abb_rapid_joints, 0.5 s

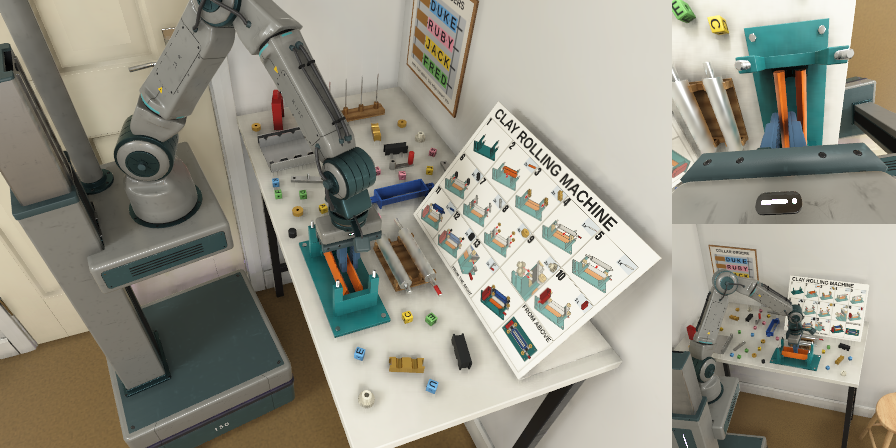R joints 22 31 -43 109 27 49 20, 328 -391 50, 1 -2 -100, -99 15 -1, 11. Torso joints 429. Camera 24 -932 796, 32 62 -72, 89 -46 0
MoveAbsJ [21.9,31.0,-43.2,109.3,27.4,49.4,19.9], vmax, fine, tool0;
g_MoveTo 11.0;
Set_torso [429.0];

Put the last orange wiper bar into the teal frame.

MoveAbsJ [21.9,31.2,-42.9,109.7,27.7,48.6,19.7], vmax, fine, tool0;
g_MoveTo 0.0;
